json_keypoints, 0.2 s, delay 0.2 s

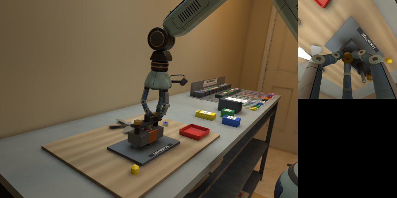R 470 93 126, 0 0 -100, -27 96 0, 22, tips 0 -19 147, 17 10 147, -16 9 146. Base. Camera 44 697 353, 59 -77 -24, -78 -62 7
{"arm": {"points": [470.1, 93.5, 246.4, 475.9, 73.0, 126.5, 464.4, 113.2, 126.4], "thumb": [0.0, -18.6, 146.5], "index": [16.6, 10.0, 146.8], "middle": [-16.3, 9.1, 146.4]}, "base": [0.0, 0.0, 0.000]}

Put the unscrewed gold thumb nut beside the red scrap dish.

{"arm": {"points": [470.0, 93.5, 250.4, 473.7, 80.2, 130.4, 466.4, 106.0, 130.3], "thumb": [0.0, -11.0, 143.1], "index": [6.0, 3.2, 141.9], "middle": [-7.9, 4.6, 142.1]}}
